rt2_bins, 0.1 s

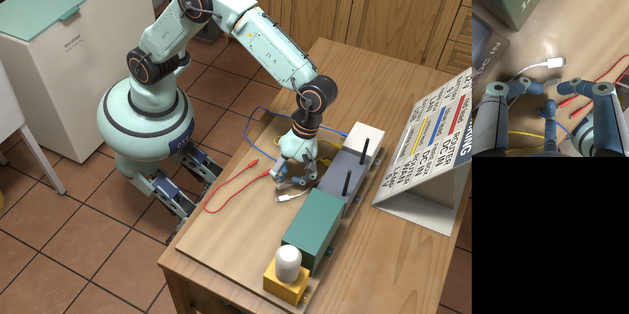R 491 -157 906, -11 -28 -95, -98 -15 15, 25, tips 0 -20 133, 17 10 132, -18 11 133. Base. Camera 767 -814 1825, -35 55 -76, 86 51 -3

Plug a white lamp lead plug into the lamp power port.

0 128 128 128 128 128 128 214 128 128 128 125 126 129 128 128 128 128 128 128
